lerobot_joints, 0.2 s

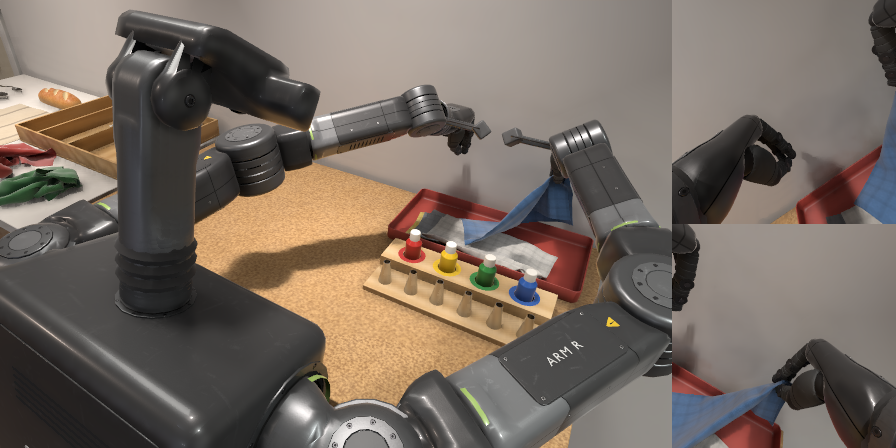R joints 113 34 -90 61 62 -42 36, 812 -240 963, 44 3 -90, 90 6 44, 0, tips 13 39 123, 24 49 125, 6 54 125, -10 43 56, -22 42 51. L joints 109 -5 -80 38 42 -53 50, 813 -40 963, 44 -3 -90, -90 6 -44, 0, tips 14 -42 122, 25 -50 125, 6 -52 125, -10 -41 59, -22 -41 54. Torso joints 140. Base. Camera -101 -298 1380, 71 43 -56, 54 -84 3
{"right_j1.pos": 112.6, "right_j2.pos": 33.6, "right_j3.pos": -89.8, "right_j4.pos": 60.9, "right_j5.pos": 61.9, "right_j6.pos": -41.9, "right_j7.pos": 36.4, "right_grip.pos": 0, "right_thumb_x.pos": 12.8, "right_thumb_y.pos": 39.3, "right_thumb_z.pos": 123.4, "right_index_x.pos": 24.1, "right_index_y.pos": 49.1, "right_index_z.pos": 125.3, "right_middle_x.pos": 6.1, "right_middle_y.pos": 53.7, "right_middle_z.pos": 124.7, "right_ring_x.pos": -9.6, "right_ring_y.pos": 42.7, "right_ring_z.pos": 56.0, "right_little_x.pos": -21.9, "right_little_y.pos": 41.9, "right_little_z.pos": 50.6, "left_j1.pos": 109.3, "left_j2.pos": -4.9, "left_j3.pos": -80.0, "left_j4.pos": 37.5, "left_j5.pos": 41.6, "left_j6.pos": -52.8, "left_j7.pos": 50.3, "left_grip.pos": 0, "left_thumb_x.pos": 13.7, "left_thumb_y.pos": -41.9, "left_thumb_z.pos": 122.2, "left_index_x.pos": 24.6, "left_index_y.pos": -49.5, "left_index_z.pos": 125.2, "left_middle_x.pos": 6.0, "left_middle_y.pos": -52.3, "left_middle_z.pos": 125.1, "left_ring_x.pos": -9.9, "left_ring_y.pos": -41.4, "left_ring_z.pos": 59.4, "left_little_x.pos": -21.7, "left_little_y.pos": -40.6, "left_little_z.pos": 53.9, "t1.pos": 140.4, "forward.pos": 0.0, "left.pos": 0.0, "turn_left.pos": 0.0}

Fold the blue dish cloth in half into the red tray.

{"right_j1.pos": 112.7, "right_j2.pos": 33.6, "right_j3.pos": -89.8, "right_j4.pos": 61.2, "right_j5.pos": 61.7, "right_j6.pos": -42.2, "right_j7.pos": 36.7, "right_grip.pos": 0, "right_thumb_x.pos": 16.6, "right_thumb_y.pos": 55.2, "right_thumb_z.pos": 117.4, "right_index_x.pos": 20.4, "right_index_y.pos": 37.4, "right_index_z.pos": 120.8, "right_middle_x.pos": 6.1, "right_middle_y.pos": 46.7, "right_middle_z.pos": 121.3, "right_ring_x.pos": -10.1, "right_ring_y.pos": 42.3, "right_ring_z.pos": 56.1, "right_little_x.pos": -21.3, "right_little_y.pos": 41.1, "right_little_z.pos": 51.3, "left_j1.pos": 109.2, "left_j2.pos": -4.2, "left_j3.pos": -80.0, "left_j4.pos": 38.8, "left_j5.pos": 41.4, "left_j6.pos": -53.2, "left_j7.pos": 50.7, "left_grip.pos": 2, "left_thumb_x.pos": 13.7, "left_thumb_y.pos": -35.4, "left_thumb_z.pos": 123.7, "left_index_x.pos": 25.1, "left_index_y.pos": -55.0, "left_index_z.pos": 126.2, "left_middle_x.pos": 5.9, "left_middle_y.pos": -57.8, "left_middle_z.pos": 125.6, "left_ring_x.pos": -9.9, "left_ring_y.pos": -41.4, "left_ring_z.pos": 60.9, "left_little_x.pos": -21.0, "left_little_y.pos": -39.9, "left_little_z.pos": 55.3, "t1.pos": 140.4, "forward.pos": 0.0, "left.pos": 0.2, "turn_left.pos": 0.0}
